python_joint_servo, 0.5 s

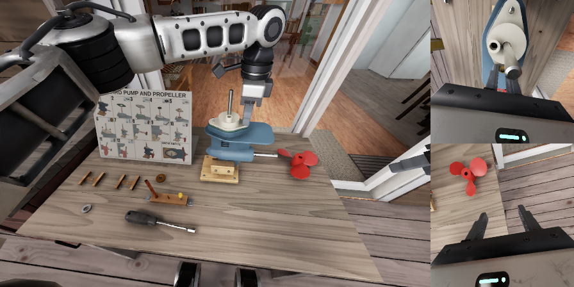R joints 135 103 -120 121 -98 88 19, 357 -439 232, 34 0 -94, 0 -100 0, 66. L joints 103 0 -92 66 102 -93 -30, 475 -52 266, 0 0 -100, 99 -11 0, 16. Torso joints 374. Base. Head 5 45. Camera 121 7 510, 71 6 -71, 9 -100 0
right.servo_j([2.353, 1.800, -2.091, 2.112, -1.702, 1.538, 0.339])
right.gripper.move(0.066)
left.servo_j([1.794, 0.001, -1.606, 1.151, 1.788, -1.631, -0.523])
left.gripper.move(0.016)
torso.move(0.374)
base.move(0.000, 0.000, 0.000)
head.move(0.089, 0.783)

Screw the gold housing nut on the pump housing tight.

left.servo_j([1.803, -0.001, -1.618, 1.148, 1.799, -1.624, -0.211])
left.gripper.move(0.000)
